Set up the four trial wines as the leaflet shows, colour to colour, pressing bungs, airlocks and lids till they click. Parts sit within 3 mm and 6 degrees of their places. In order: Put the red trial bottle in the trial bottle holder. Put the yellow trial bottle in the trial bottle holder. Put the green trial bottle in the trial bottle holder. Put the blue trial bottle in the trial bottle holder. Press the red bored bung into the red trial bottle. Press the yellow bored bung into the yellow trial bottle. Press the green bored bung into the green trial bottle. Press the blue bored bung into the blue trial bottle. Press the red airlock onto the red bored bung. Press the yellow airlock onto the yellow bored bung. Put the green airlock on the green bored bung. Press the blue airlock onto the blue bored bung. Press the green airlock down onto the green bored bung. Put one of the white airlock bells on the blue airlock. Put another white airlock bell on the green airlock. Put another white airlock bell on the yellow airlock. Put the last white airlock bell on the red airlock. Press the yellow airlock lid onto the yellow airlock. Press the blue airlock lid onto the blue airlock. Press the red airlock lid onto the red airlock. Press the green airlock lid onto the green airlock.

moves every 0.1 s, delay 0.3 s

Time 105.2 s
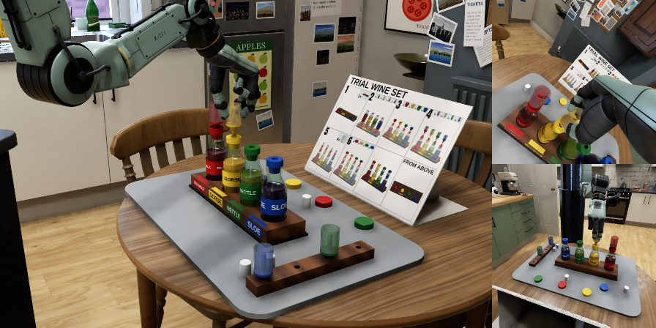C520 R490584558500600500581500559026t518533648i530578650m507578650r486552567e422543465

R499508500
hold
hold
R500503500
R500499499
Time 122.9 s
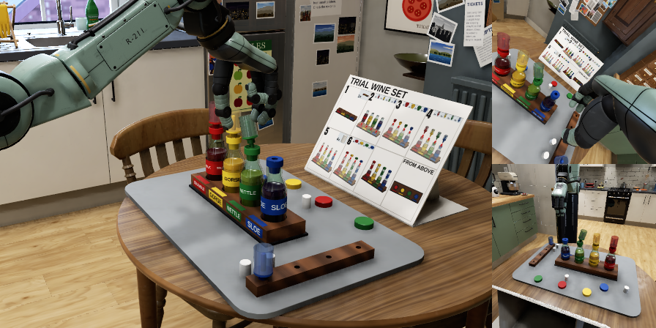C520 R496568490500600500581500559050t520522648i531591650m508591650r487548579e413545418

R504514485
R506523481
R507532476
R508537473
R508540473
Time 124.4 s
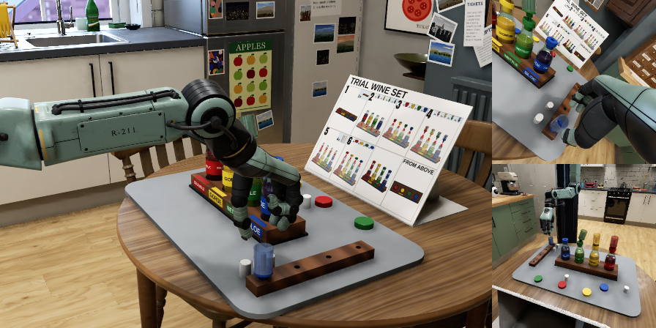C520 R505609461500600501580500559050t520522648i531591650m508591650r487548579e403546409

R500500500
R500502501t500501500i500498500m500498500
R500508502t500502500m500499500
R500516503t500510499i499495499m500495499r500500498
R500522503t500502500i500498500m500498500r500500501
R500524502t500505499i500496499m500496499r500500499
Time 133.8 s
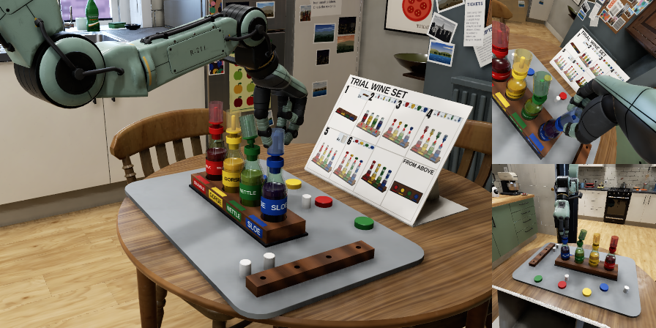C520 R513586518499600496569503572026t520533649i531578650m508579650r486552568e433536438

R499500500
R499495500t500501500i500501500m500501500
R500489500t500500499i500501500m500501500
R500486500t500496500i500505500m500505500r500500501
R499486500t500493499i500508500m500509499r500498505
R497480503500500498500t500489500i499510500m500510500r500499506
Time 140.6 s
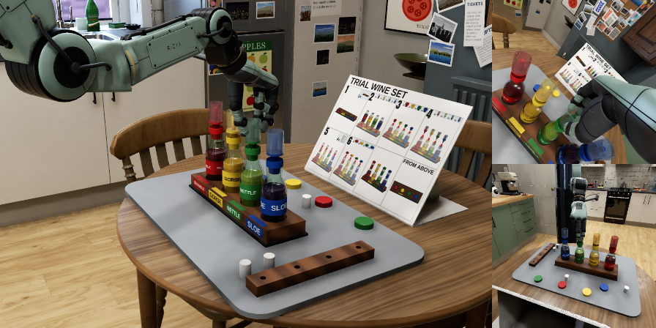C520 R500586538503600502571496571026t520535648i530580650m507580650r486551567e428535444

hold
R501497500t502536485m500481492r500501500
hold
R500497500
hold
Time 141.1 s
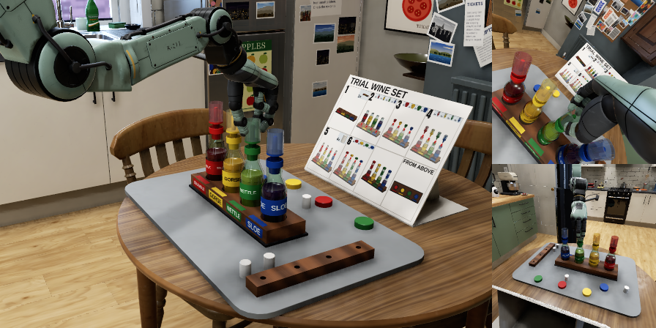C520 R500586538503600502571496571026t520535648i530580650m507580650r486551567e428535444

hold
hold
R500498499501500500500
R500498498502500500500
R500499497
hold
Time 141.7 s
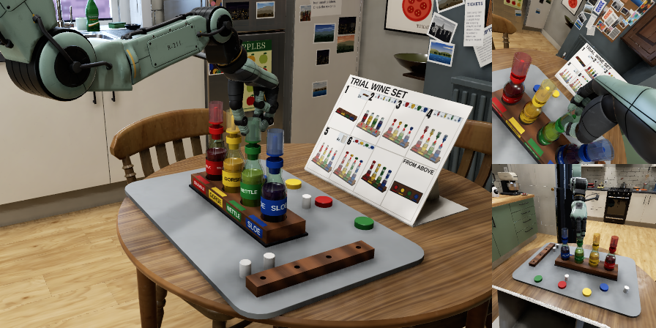C520 R500586538503600503571496571026t519535648i530580650m508581650r486552567e428535444

R500500500
hold
hold
hold
Rt504536485
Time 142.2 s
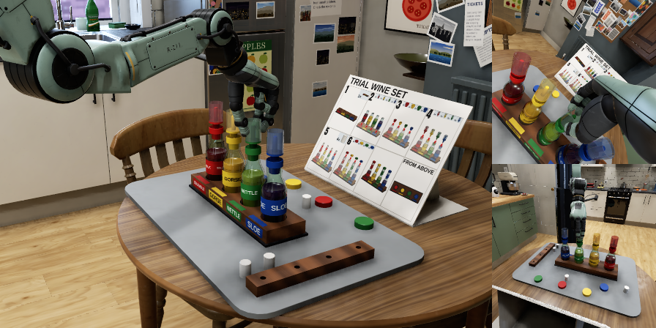C520 R501586538503600504571495571026t519535648i530580650m508581650r486552567e427536443

hold
R499499499
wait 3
Rt502519494i499490497m500490496
Rt500499500i500499500m500499500
Ri500501500m500501500
hold
Rt500501500i500501500m500501500
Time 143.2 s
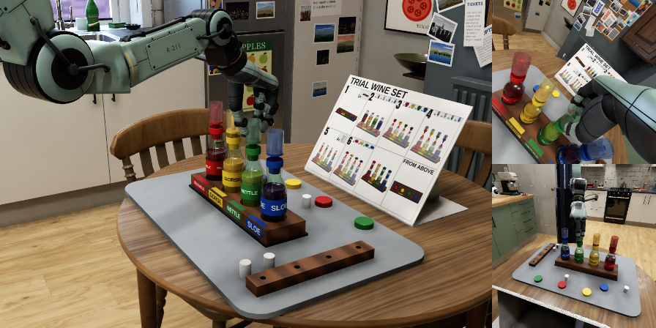C520 R500586537503600504571495571027t519535648i530580650m508581650r486552567e427536443

Rt500500499i500501500m500501500
Rt500496500i500505500m500505500r500500501
Rt500490500i500510500m500509500r500498505
Rt500489500i500510499m500512499r500499506
Rt501493500i500505500m500507500r500499506
Ri500501500m500501500r500499506
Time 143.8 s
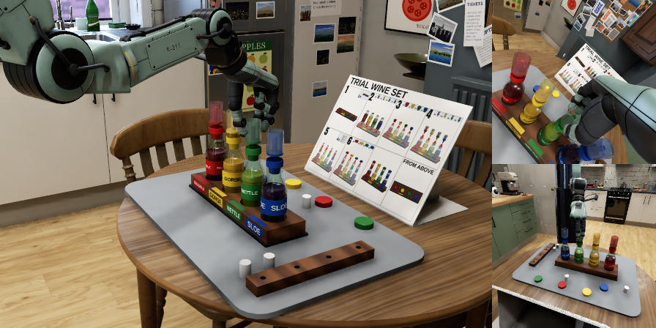C520 R500586537503600504571495571036t519530648i531585650m508586650r486552568e427536443

Ri500499500m500497500r500499505
Ri500499500m500497500r500498505
hold
R500497500
R500491500
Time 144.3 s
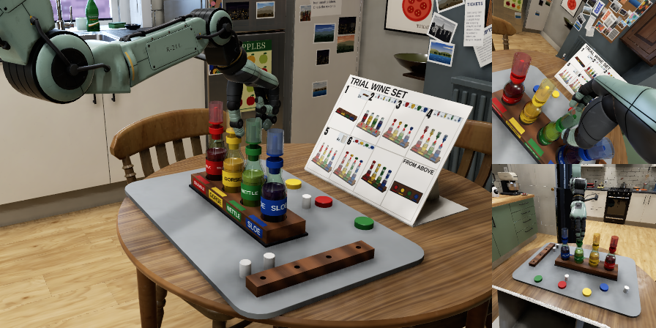C520 R500586537503600504571495571051t520521648i531591650m508592650r487549578e427536443

R500486500
R500486500
R500482498500499501500
R500473496498499502500
R500469485497496502500
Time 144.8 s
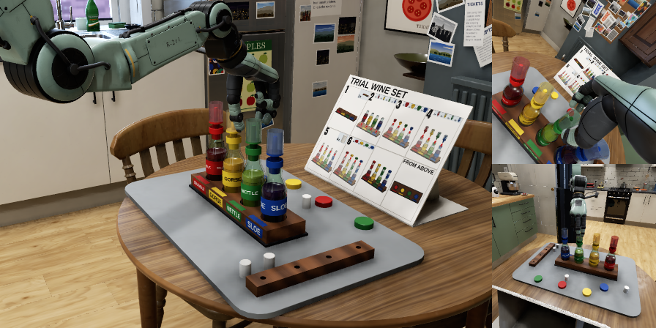C520 R500582537503600504571495571051t520521648i531591650m508591650r487548579e427536443

R499472470497492502500
R498483457498490502500
R497496451499488502500
R497506448499487501500
R497512449499488501500
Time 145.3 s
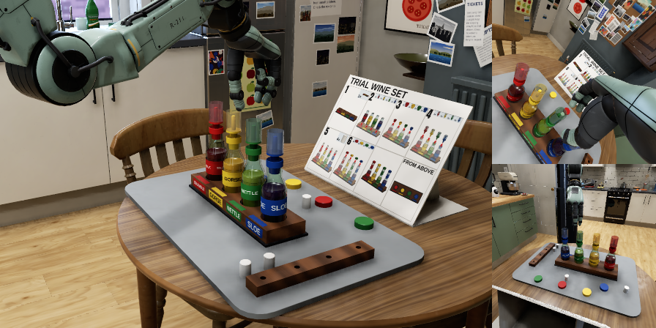C520 R500568528501600501565498576051t520521648i531591650m508591650r487548579e429536441

R497515450499488501500
R497517450499488501500
R498520451499488500500
R498525453499488500500
R498531458499490501500
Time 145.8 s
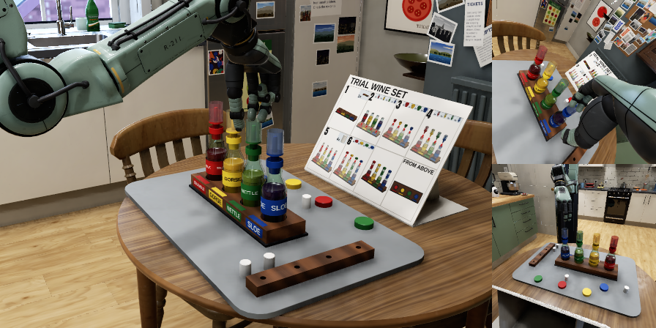C520 R498572501500600501545499589051t520521648i531591650m508591650r487548579e423542425

R498537464499492501500
R498542472499493500500
R498546479499495500500
R499549487500497500500
R500551493
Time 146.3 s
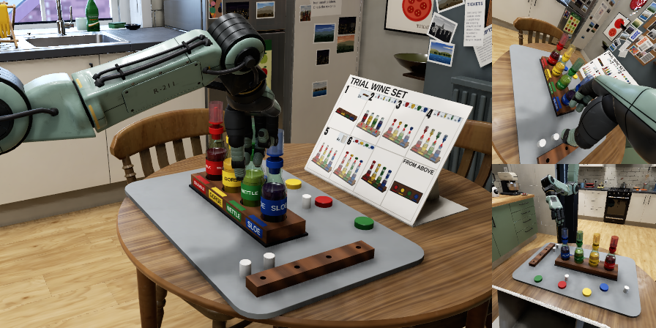C520 R497589478500600500527500596051t520521648i531591650m508591650r487548579e416545415

R500548497
R500541499
R500531500
R500520500
R500510500
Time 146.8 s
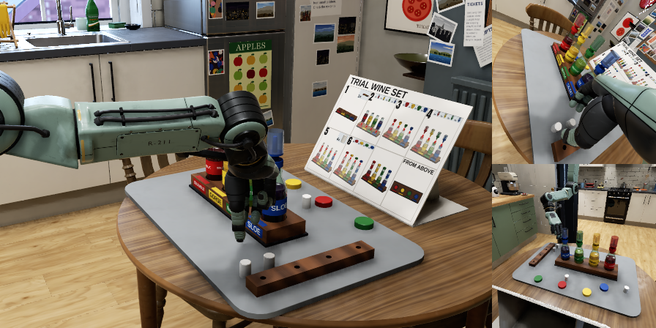C520 R497615472499600500523500597051t520521648i531591650m508591650r487548579e415545413

hold
hold
R499500500
hold
hold
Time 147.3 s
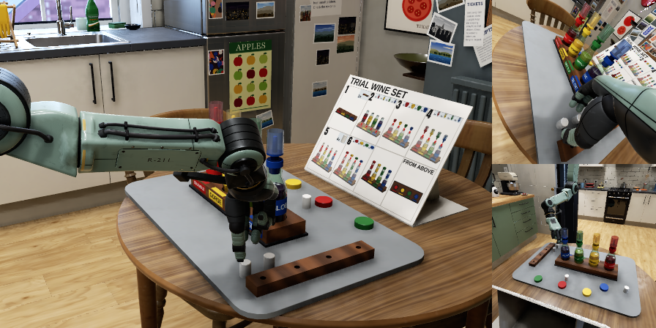C520 R497623472500600500524500597051t520521648i531591650m508591650r487548579e417545413

hold
R501501501
hold
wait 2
R499506500t500501500i500499500m500498500
R499513500t500504500i500495500m500495500
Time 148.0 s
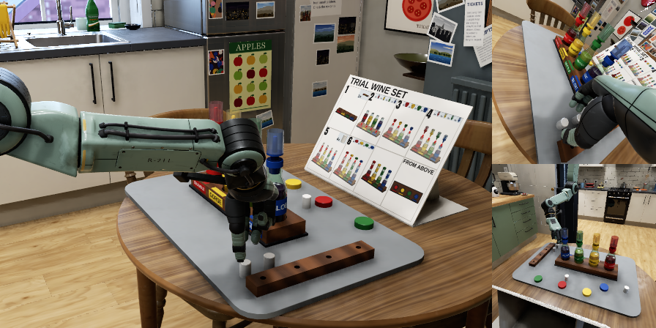C520 R497623473500600500524500597051t520521648i531591650m508591650r487548579e417545414

R500517500t500508500i500492500m500492500
R500517499t500509500i500495500m500495500
R500514499t500503500i500496500m500495500
R500509500t500502500i500496500m500497500
Ri500499500m500499500
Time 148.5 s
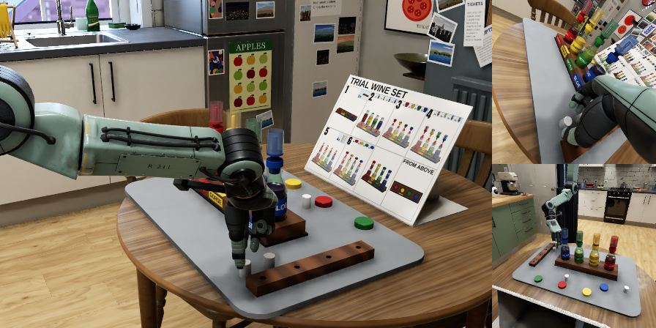C520 R497628473500600500524500597043t520525648i531587650m508586650r487548579e418544414

Rt501512498i499494499m500494498r500500498
Rt500501500i500499500m500499500r500500501
Rt500503500i500498500m500498500r500501500
Rt499497501m500501501r500500501
Rt499502501i500497501m500497501
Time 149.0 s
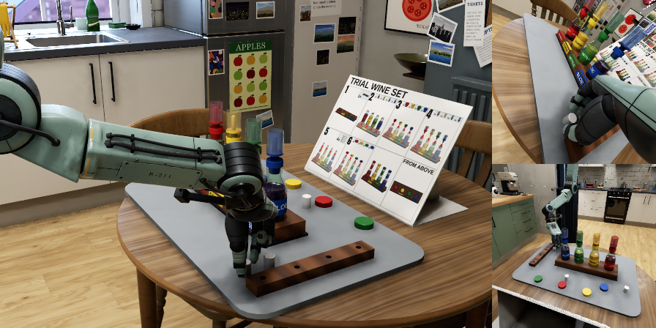C520 R497632473500600500524500597026t520535648i530580649m508579649r487548579e420544414

Rt499503500i500496500m500496500
Rt500504500i500495500m500495500
Rt500505500i500494500m500495500
Rm500495500
Rt500504500i500495500m500495500
Rt500501499i500498499m500499499
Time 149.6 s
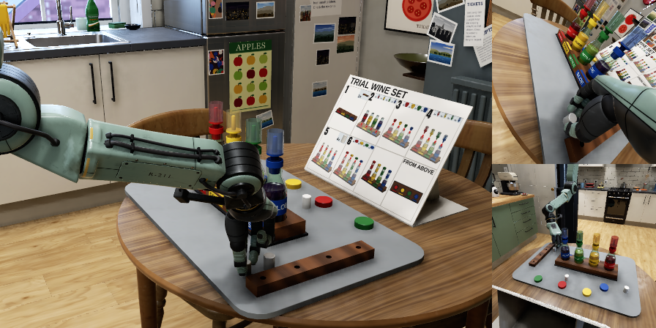C520 R497632473500600500524500597021t519536649i531576650m508576650r487548580e420544414

Rt500505499i500497499m500498499r500500499
Rt501509497i499497498m500497498r500500496
R500499500t501511497i499496499m500496498
R500494500r500500496
R500487500i499495499m500495498r500500497
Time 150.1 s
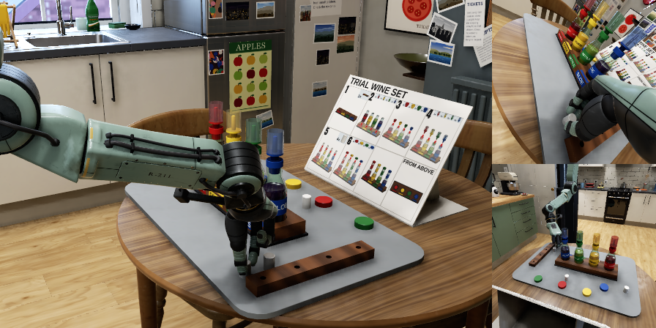C520 R497632473500600500524500597015t519538649i531571650m508572650r487548579e420544414

R500475501r500500497
R501463502r500501497
R502454505499502500500r500501497
R503449510499505500500
R505448517500508501500r500501497
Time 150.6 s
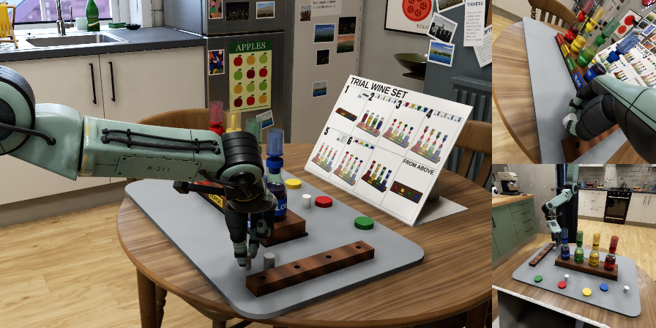C520 R497626473500600500524500597013t520540648i531571650m508572650r487548574e417544414

R507450522500510501500
R509453527500513500500
R511456532500516500500r500501498
R512461535500517501500
R512465537500518500500
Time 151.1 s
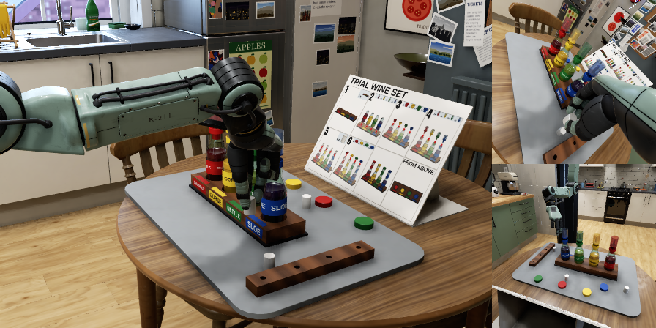C520 R499599479500600500534500594013t520540648i531571650m508572650r487550569e415545414

R512468537501518500500
R512471537501518500500
R512473537500518500500
R512476537500518499500
R511485533500516499500
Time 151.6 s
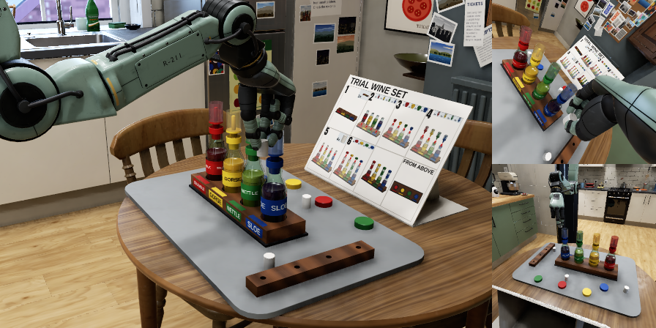C520 R506578498500600500563500578013t520540648i531571650m508572650r487551567e423542424

R509494527500513499500
R505504516500508500500
R501510505
R500507499
hold
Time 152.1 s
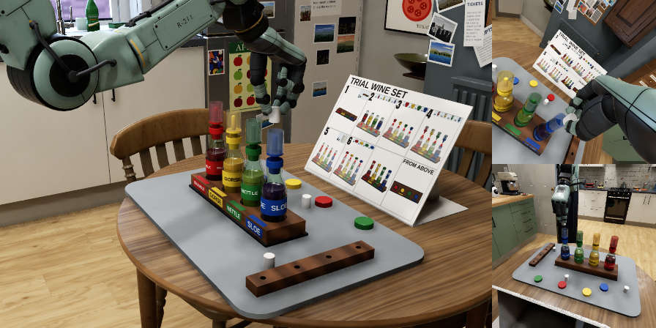C520 R512569517500600499584500555013t520540648i531571650m508572650r487551567e431536438

R500500500501500499500
hold
hold
R500503501
R500506501
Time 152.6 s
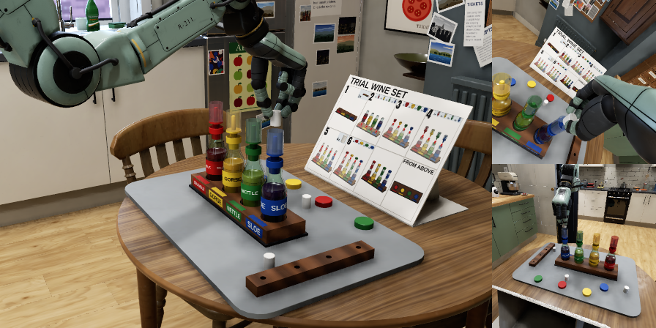C520 R512571518500600500585500552013t520540648i531571650m508572650r487551567e430536439

R500508501
R500510500
R499510500
R499508500
R500505500
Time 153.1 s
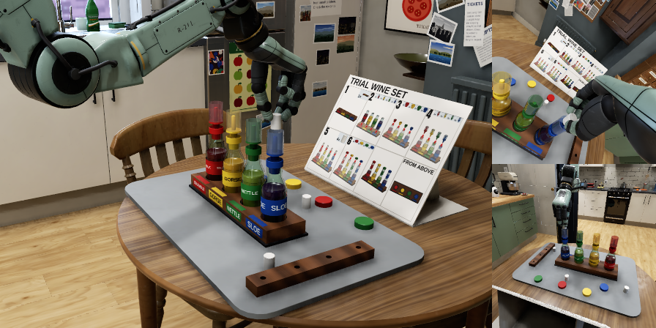C520 R512574518500600500585500552013t520540648i531571650m508572650r487551567e430536439

R500503500
hold
hold
hold
R500500499
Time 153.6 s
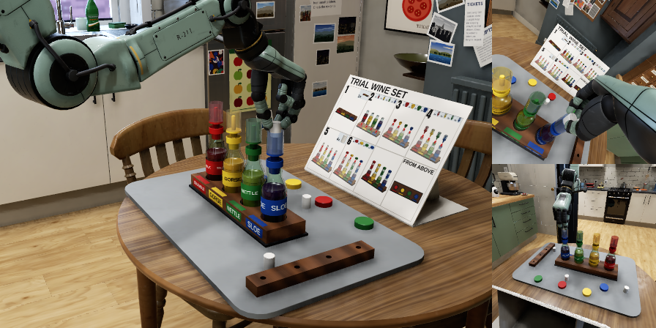C520 R512577518500600500585500552013t520540648i531571650m508572650r487551567e430537438

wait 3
Rt501505499i500497499m500497499
Rt501500500i500499500m500499500
Rt500499500i500501500m500501500
hold
Rt499500500i500502500m500502500
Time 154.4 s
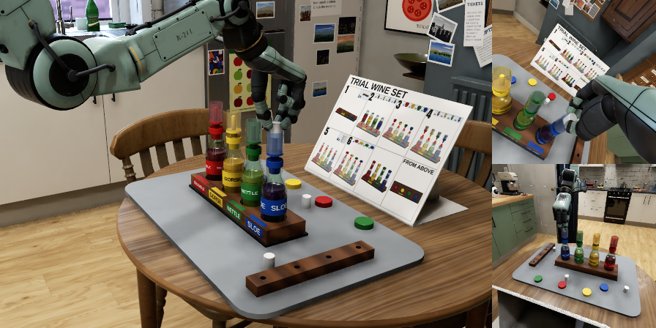C520 R512578518500600500585500552014t520539648i531571650m509573650r487551567e430537438

Rt500499500
Rt500495500i500506500m500506500r500500501
Rt500494500i500507500r500498506
Rt500496500i500505500r500499506
Rr500499506
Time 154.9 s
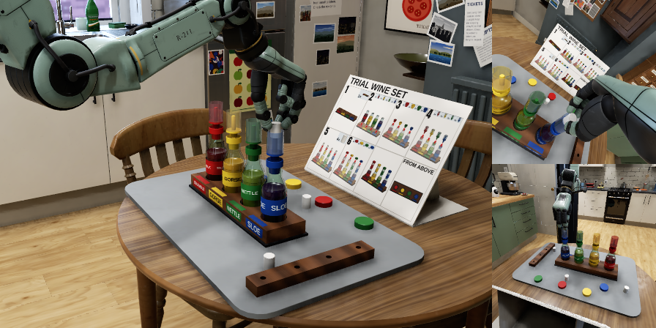C520 R512578518500600500585500552018t519538649i531574650m509575650r487551567e430537438

Rr500499507
hold
Rr500499504
hold
Rr500500501
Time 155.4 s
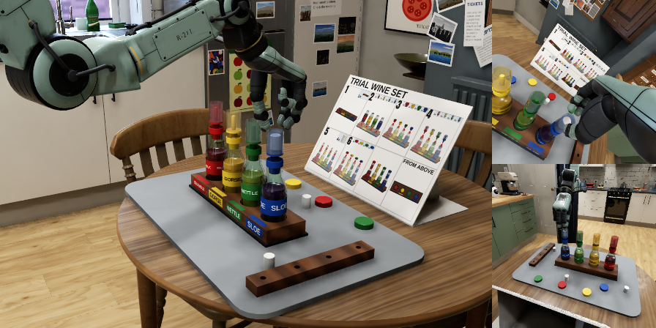C520 R512578518500600500585500552028t519532649i531580650m509580650r487549575e430537438

R499497500t500497500i500503500m500503500
R499491500t500496500i500504500m500504500
R505493494
R516501485
R522515476
R523528470
